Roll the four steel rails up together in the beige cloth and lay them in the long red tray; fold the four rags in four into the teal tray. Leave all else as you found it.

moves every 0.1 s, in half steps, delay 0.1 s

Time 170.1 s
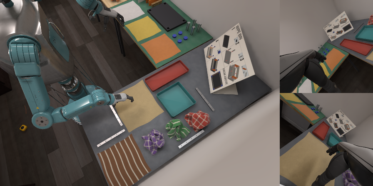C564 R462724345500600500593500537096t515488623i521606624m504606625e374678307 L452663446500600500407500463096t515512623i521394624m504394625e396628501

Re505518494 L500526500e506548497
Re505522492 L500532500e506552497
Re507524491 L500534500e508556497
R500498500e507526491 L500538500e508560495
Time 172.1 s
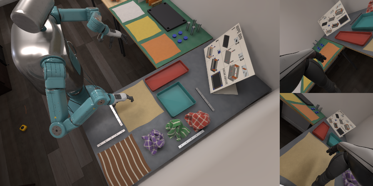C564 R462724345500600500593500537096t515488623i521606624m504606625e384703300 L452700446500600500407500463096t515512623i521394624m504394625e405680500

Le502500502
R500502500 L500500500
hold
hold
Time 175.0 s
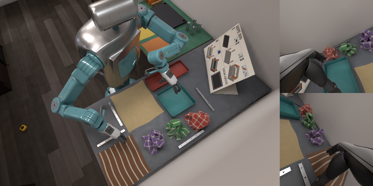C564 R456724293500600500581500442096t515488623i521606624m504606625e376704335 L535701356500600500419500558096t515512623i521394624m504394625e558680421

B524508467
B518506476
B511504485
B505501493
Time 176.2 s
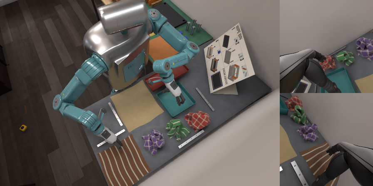C564 R455724289500600500575500434096t515488623i521605624m504606625e378704336 L538701343500600500423500564096t515512623i521395624m504394625e566679410

R589484514497506497500t500507501i500493501m500496500 L559516513500472500500t500494501i500506501m500504500e528464526
R585484513495506496500i500495500m500496500e554476425 L558514512500472500500i500505500m500505500e524462525
R585486513496506494500i500498499m500496500e568490432 L559514515500472500500t500501499i500499499m500504500e523462524
R588486512498506495500t500501499i500498498m500496500e584512445 L559516515500472500500t500499499i500496498m500504500e521462523
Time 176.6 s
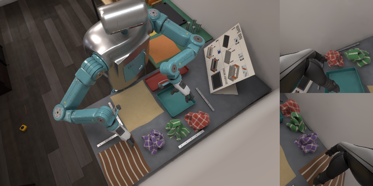C564 R476720292502600496571496429085t515498625i521594627m504601626e391698315 L553705347500600500410500544085t515503625i521406627m504400625e574669417

R588486512498506495500t500503500i500499498m500493500e600530460 L557516514500472500500t500497500i500498498m500505500e516464519
R589484514498506495500t500504500i500498498m500496500 L557514514500472500500t500497500i500502498m500504500e512464518
R589484514497506497500t500504500i500495499m500494500 L559514515500472500500t500496500i500492498m500505500e510466517
R587486513495506496500t500504500i500497500m500495500 L557516514500474500500m500505500e509482514
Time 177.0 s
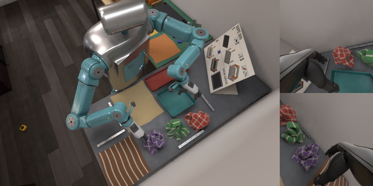C564 R495717294505600495567493426078t515500625i521592626m504595626e414704308 L565709350500600500403500525080t515501625i521406626m504405626e576662421

R587490513495506496500t500504500i500497500m500493500 L554522515500474500500t500497500m500505500e506502511
R588496512497506497500t500504500i500497500 L552526515500474500500t500497500m500505500
R588500512497506497500t500506500m500495500 L552530516500474500500t500497500m500505500
R587506513495506496500t500504500i500497500m500495500 L549536517500474500500t500497500m500505500
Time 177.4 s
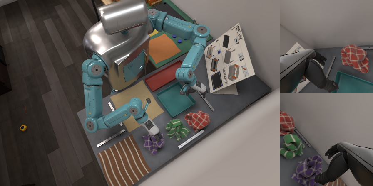C564 R514715297506599492563489423067t515505625i521587626m504588626e436708309 L577713353500600500400500505077t516497625i521397625m504411626e578664423

R588508512495506496500t500506500i500494500m500495500 L549538517500474500500t499494500m500505500
R588508512495506496500t500504500i500496500m500495500 L547538517501474498500t499491500m500505500
R588506512495506496500t500506500i500495500m500495500 L547538517501474498500t500496500i500503501m500502500
R588508512495506496500i500496500m500495500 L547538517498474499500t501487499i500511503m500505499
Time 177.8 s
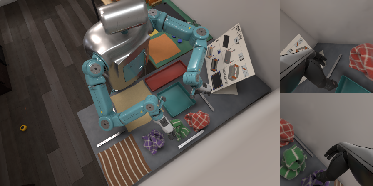C564 R533717299508599488559486421056t515511625i521582626m504582626e454708313 L587721357500600501401500485067t515490625i521397625m504417626e578668424

R588508512495506496500t500506500i500493500m500495500 L546540519498474499500t500499500i500503500m500505500
R588508512497506497500t500509500m500494500 L546538519500476500500t500498500i500505499m500505500
R588508512498506495500t500506500i500494500m500494500 L547538517500476500500t500498500i500505498m500505500
R589508510496504494500i500494500m500494500 L547538517501474498500t500496500i500508499m500505500e495512491
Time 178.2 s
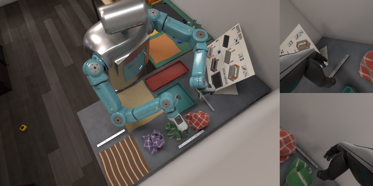C564 R552718301509598485555483418041t515519625i521575626m504575626e470705320 L598730360499600500406499467057t515485625i521405626m504423625e577673425

R582508509495504496500t500504500i500494500m500494500 L543536515501476498500t500497500i500510500m500505500
R550506505t500504500 L527520509498486499500t500497500i500512500
R516502502499502497500t500503499i500496499m500498499 L509508504t500497500i500511500
Rt500508498i500494498m500497498 Li500511500
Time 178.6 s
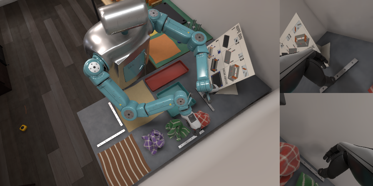C564 R566720303510598482552480417031t515523625i521569626m504569626e479701324 L605736363500600500411500454045t515482625i521416626m504428625e577675423

Rt500501500i501500500m499500500 Lt500497500i500505500
Ri500502501m500501501 L500500500i500505500
Ri500503501m500501501 Lt500494499i500504499m500503499
L500512500t500499500i500503500m500502500
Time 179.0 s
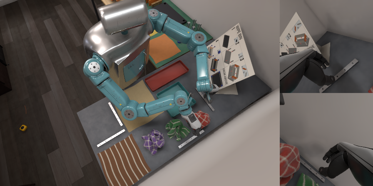C564 R566720303511598482552479417028t515525624i521568626m504568625e479701325 L605736363500600500411500454036t515478625i521426626m504428625e577675423

L498538499t500497500i500503500
L498554499t500493499i500505500m500502500
L499550497t500499500i500501500m500501500
L499540497i500501500
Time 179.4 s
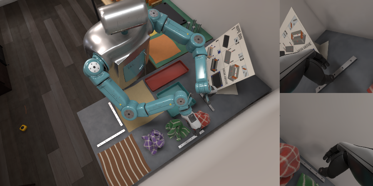C564 R566720303511598482552479417028t515525624i521568626m504568625e479702325 L605744363500600500411500454027t515473624i521431625m504431625e575680422

L498530499i500499500
L500522500
L500516500t500501500
L500512500
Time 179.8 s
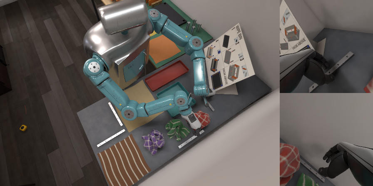C564 R566720303511598482552479417028t515525624i521568626m504568625e479702325 L605750363500600500411500454029t515475624i521431625m504431625e574682421

L500506500
hold
Li501500500
hold
Lt500499500i500501500m500501500
L500504500t501489498i500506499m500503499
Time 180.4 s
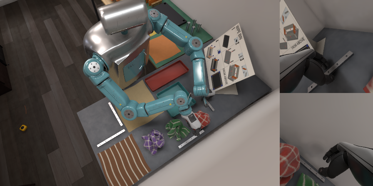C564 R566720303511598482552479417028t515525624i521568626m504568625e479702325 L605750363500600499411500454029t515475624i521431625m504431625e573683421

L500502500t502477493i499514496m500507497
Lt504467487i499521493m500511496
Li499517494
Lt503478490i499518493m500508498
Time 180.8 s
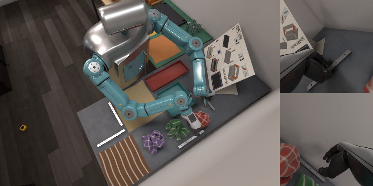C564 R566720303511598482552479417028t515525624i521568626m504568625e479702325 L605751362500600500411500454010t516462621i521438624m504437623e573683421

Lm500508498
Lt503478491i500519493m500509498
Lt503476490i500520493m500509497
Rt504502500i500504500m500501500
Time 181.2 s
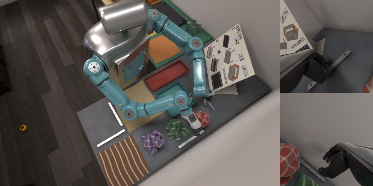C564 R566720303511598482552479417028t515525624i521568626m504568625e479702325 L605751363500600500411500454009t516463622i520439624m504438624e573683421

Rt527514498i501522500m500512503 Lt503474488m501509496
Rt547534486i503549491m500542502
Rt547552469i505561480m500570487
Rt523560456i505551474m500567477
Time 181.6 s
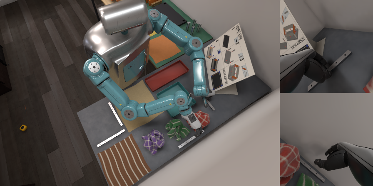C564 R566720303511598482552479417043t561553614i524613619m504608628e479702325 L605750363500600500411500455009t515463622i519439624m505438624e573683421

Rt497550461i503527481m500545474
Ri502518485m501532476
Rt491512490i502510491m501521485
R509490484t495498505i503502498m501498500
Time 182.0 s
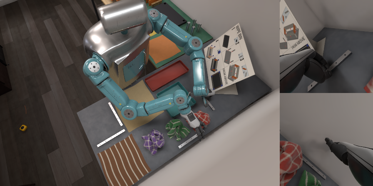C564 R565721305510598484552481417014t561601576i525631609m503629622e478702325 L604750363500600500411500454009t515463622i519439624m505438624e573683421

Rt492489514i502496503m502443500
Rt484482518i503484510m502413466
Rt477480513i502490506m501424440
Rt481486509m501464447
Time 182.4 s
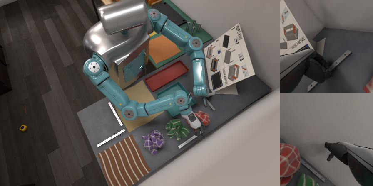C564 R566719303511598482551479417000t548589591i527619617m505555609e479702325 L605750363500600500411500454009t515463622i519439624m505439624e573683421

Rt489496500i502493503
Rt497498499m500500493
Rt500498499m500501495
R496518499506500502500m500501495
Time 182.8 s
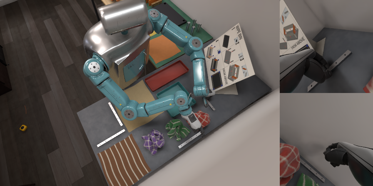C564 R566720303511598482552479417000t533580593i529610621m505540567e479701325 L605750363500600500411500454009t515463622i519439624m505439624e573683421

R490548494512500507500e489506496
R487570490515500510500
R488574491513500510500
R493570495510500506500
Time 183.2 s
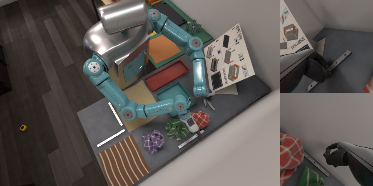C564 R564732302505600492553490415000t533578594i529610621m506540564e477704325 L605751363500600500411500454009t515463622i519439624m505439624e573683421

R496566499
R497560501
R499556502
R500546500
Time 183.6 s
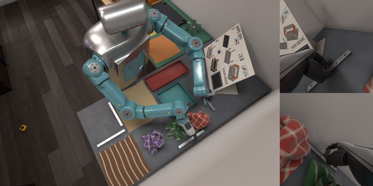C564 R563744302503600494553493415000t533578594i529610621m506540564e475707327 L605750363500600500411500454009t515463622i519439624m505439624e573683421

R500536500
R500526500
R500522500
R500518500
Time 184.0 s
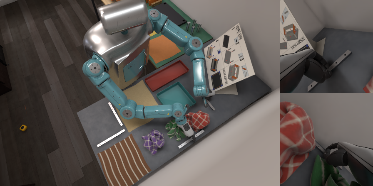C564 R563752302504600494553493415000t533578594i529610621m506540564e474709329 L605750363500600500411500454009t515463622i519439624m505439624e573683421

Lt502475488i501520491m500509496
hold
hold
R497500503 Lt502474488i498519492
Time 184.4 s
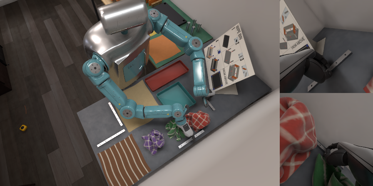C564 R563753302504600494553493415000t533578594i529610621m506540564e474710329 L605751363500600500411500454009t516463622i522439624m505439624e573683421

R495500507
R494500509i499500501
R494500510
R492500510
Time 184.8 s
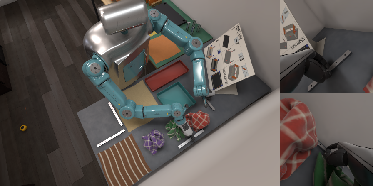C564 R562753303504600494553493415000t533578594i529612621m506540564e474711329 L605751362500600500411500454009t515463622i519439624m505439624e573683421

R492502510i500498501
R494502510i500498500
R493500512
R494500510
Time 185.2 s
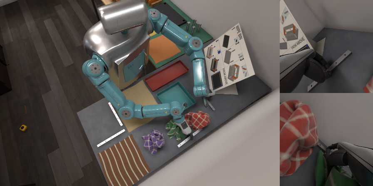C564 R560753306504600494553493415000t533578594i529611621m506540564e472712329 L605751362500600500411500454009t515463622i519439624m505439624e573683421

R494500509
R496500505
hold
hold
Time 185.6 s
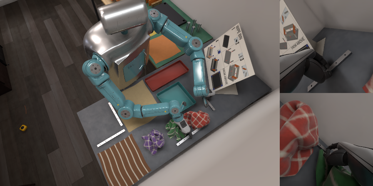C564 R559753307504600494553493415000t533578594i529610621m506540564e471713330 L605751362500600500411500454009t515463622i519439624m505439624e573683421

R503486499i500498501
R506468496
R509452493i500499500e513478484
R511440494i500501500
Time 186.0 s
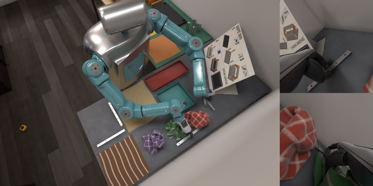C564 R560747306504600494553493415000t533578594i528609622m506540564e472711328 L605751362500600500411500454009t515463622i519439624m505439624e573683421

R515430495
R517424496
R517420494
R517426496
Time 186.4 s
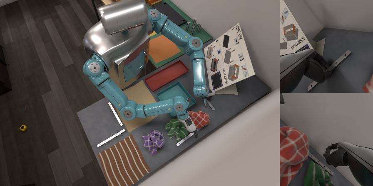C564 R563733305504600494553493415000t533578594i529610622m506540564e476706326 L605751363500600500411500454009t515463622i519439624m505439624e573683421

R510454497
hold
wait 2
Rt499498502m500500501
Rt498485516i498499501m500498512
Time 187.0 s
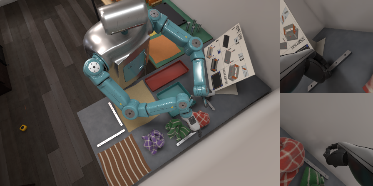C564 R565725305504600494553493415000t533578595i529610622m506540564e480701326 L605751363500600500411500454009t515463622i519439624m505439624e573683421

Rt493453531i495497502m499511541
Rt489426528i494496502m499541557
Rt486428514i495496501m498565547
Rt488450500i497498501m499557523
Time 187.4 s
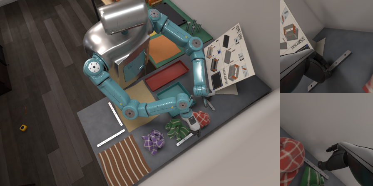C564 R565725305504600494553493415061t523513627i523606624m504572622e480701326 L605751363500600500411500454009t515463622i519439624m505439624e573683421

Rt492475496m500532504
Rt496489497m500512499
hold
hold
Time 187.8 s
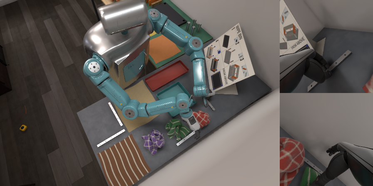C564 R565725305504600494553493415096t516489623i521606624m504605625e480701326 L605751363500600500411500454009t515463622i519439624m505439624e573683421

R501500498t500502501i500497501m500498500
R503500497500498500500t500505501m500497500
R503500497i500496501m500495500
R501500496t500507502i500497501m500499500
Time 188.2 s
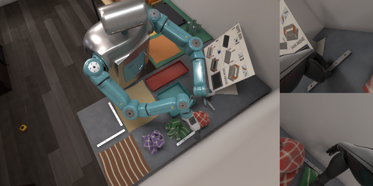C564 R565725304504600494553493416096t515491624i521603625m504603625e480701325 L605751363500600500411500454009t515463622i519439624m505439624e573683421

R501502496t500517504i499490503m500496501
R501502496498500499500t500504500i500495500m500495500
Ri500498499
R501500498498498499500t500497498i500499499m500496500
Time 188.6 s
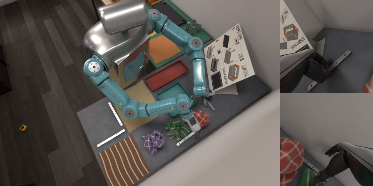C564 R566726303504600493553492416081t515500626i521595626m504598625e480701325 L605751363500600500411500454009t515463622i519439624m505439624e573683421

R501500496i500498499m500495500
R501502496t500503500i500496500m500495500
R501502496t500504500i500497500m500495500
R501502496t500506500i500496500m500495500
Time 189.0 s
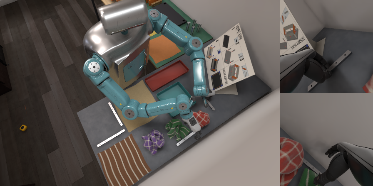C564 R566726303504600493554491416078t515500625i521593626m504593625e480701325 L605751363500600500411500454009t515463622i519439624m505439624e573683421

R503500497501498498500t500503500i500496500m500495500
R503500497499498497500t500505500i500494500m500495500
Rt500503500m500495500
R501502498t500506500i500494500m500495500
